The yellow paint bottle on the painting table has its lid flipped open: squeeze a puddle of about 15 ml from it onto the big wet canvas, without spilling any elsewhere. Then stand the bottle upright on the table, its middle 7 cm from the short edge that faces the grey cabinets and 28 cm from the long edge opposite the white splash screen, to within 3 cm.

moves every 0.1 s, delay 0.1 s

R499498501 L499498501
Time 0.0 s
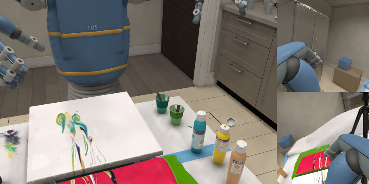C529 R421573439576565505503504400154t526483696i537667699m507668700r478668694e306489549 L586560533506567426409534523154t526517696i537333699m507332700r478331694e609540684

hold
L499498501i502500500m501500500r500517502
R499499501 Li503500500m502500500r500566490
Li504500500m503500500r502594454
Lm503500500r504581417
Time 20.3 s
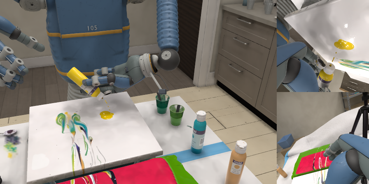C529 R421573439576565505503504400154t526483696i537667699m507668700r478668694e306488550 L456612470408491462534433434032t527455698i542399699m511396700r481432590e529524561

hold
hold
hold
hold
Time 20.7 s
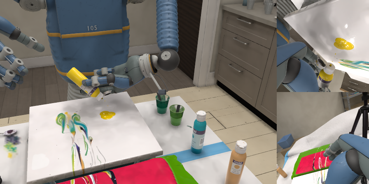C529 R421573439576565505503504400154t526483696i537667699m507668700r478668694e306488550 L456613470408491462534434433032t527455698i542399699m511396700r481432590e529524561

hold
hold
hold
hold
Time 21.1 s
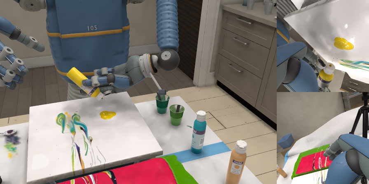C529 R421573439576565505503504400154t526483696i537667699m507668700r478668694e306488550 L456613470408491462534434433032t527455698i542399699m511396700r481432590e529524561

hold
hold
hold
hold
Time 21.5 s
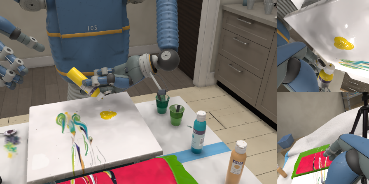C529 R421573439576565505503504400154t526483696i537667699m507668700r478668694e306488550 L456613470408491462534434433032t527455698i542399699m511396700r481432590e529524561

hold
hold
L501497502497501499500e493506496
L501496501493503497500t501482496i499509498m500510497r500499499e493504497
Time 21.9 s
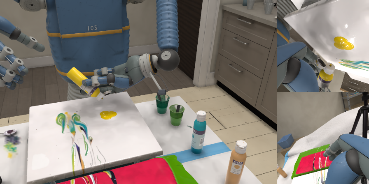C529 R421573439576565505503504400154t526483696i537667699m507668700r478668694e306488550 L456613470408491462534434433032t527455698i542399699m511396700r481432590e529524561

L501493500488505494500t501485497i499507498m500508497e489500496
L501491499484507492500t501488498i499506499m500507498
L501489499482508491500t501490498i499505499m499507498
L501488500481508490500t500491498m499506498
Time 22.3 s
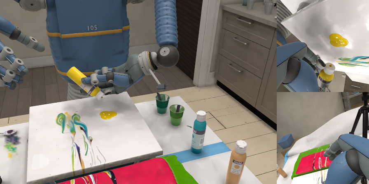C529 R421573439576565505503504400154t526483696i537667699m507668700r478668694e306488550 L456611470405492469525423442033t527456698i542398700m511396700r481431589e526522561

L501489500480508490500t500492498i499504499
L501487500480508490500m500505498
L502487499480508490500t500493498i500504499
L501486499480507490500t500493499
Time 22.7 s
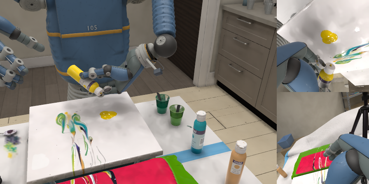C529 R421573439576565505503504400154t526483696i537667699m507668700r478668694e306488550 L456608470402497480511409460034t527457698i542398700m511395700r481431589e523515563

L501486499480507490500r500500501
L501485500480508490500t500493499i499503499m500504499r500501501
L504485500481508490500t500493499
L508486501481508490500r500501501
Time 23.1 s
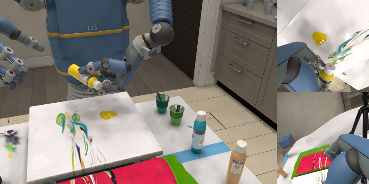C529 R421573439576565505503504400154t526483696i537667699m507668700r478668694e306488550 L456604470401505489497401483034t527457698i542398700m511395700r481431590e521507566

L514487500481508490500
L521488500480508490500r500500501
L530489500480508490500
L537490501480508490500
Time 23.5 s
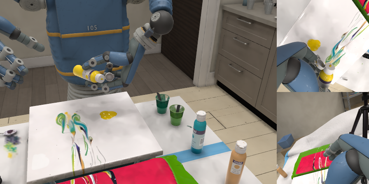C529 R421573439576564505503504400154t526483696i537667699m507668700r478668694e306488550 L461601470401515497485401507035t527457698i542398700m511395700r481432591e520499570

L544492501480508490500e515493509
L548492501480508490500
L553494501480508490500
L556495501481507491500
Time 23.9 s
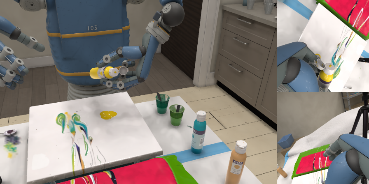C529 R421573439576564505503504400154t526483696i537667699m507668700r478668694e306488550 L476600470404527502475409533035t527457698i542398700m511395700r481432591e526494575

L560496501481507491500
L563497501480507491500
L565496501480508490500
L566496502480508490500
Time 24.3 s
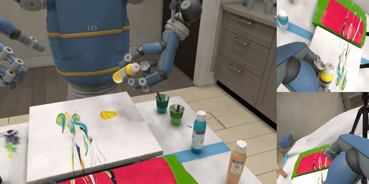C529 R421573439576564505503504400154t526483696i537667699m507668700r478668694e306488550 L496599470407538503470422555035t527457698i542398700m511395700r481432591e538492581

L566495502480508490500
L566496502480508490500
L565497502480507490500
L564499503480507490500
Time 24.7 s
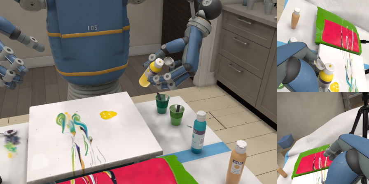C529 R421573439576564505503504400154t526483696i537667699m507668700r478668694e306488550 L519599470413549502469442575035t527457698i542398700m511395700r481432591e553494589

L562503503480507491500e542525515
L559506503480508491500e542530514
L555512503480508491500
L550516503480507491500
